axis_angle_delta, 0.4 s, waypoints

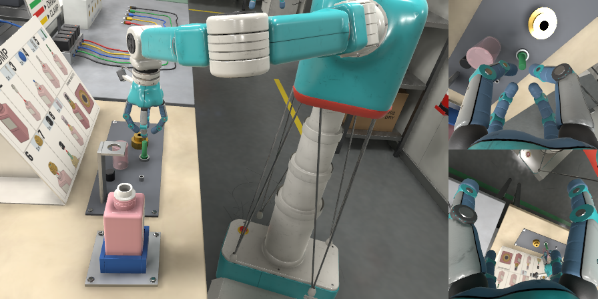R 282 -5 358, 0 0 -100, 0 100 0, 126, tips 0 -73 123, 72 0 123, 0 72 123, -72 0 123. L 446 367 97, 0 -1 -100, 31 -95 1, 25, tips 0 19 123, 19 0 123, 0 -19 123, -20 0 123. Base. Camera 136 1101 591, 12 -82 -56, -96 -24 14

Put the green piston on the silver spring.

right position: 0.0 0.0 0.0
left position: 0.1 0.1 -3.7; gripper: 2.4; thumb: 0.0 0.0 0.0; index: 0.0 0.0 0.0; middle: 0.0 0.1 0.0; ring: 0.0 0.0 0.0
base: 0.0 0.0 0.0
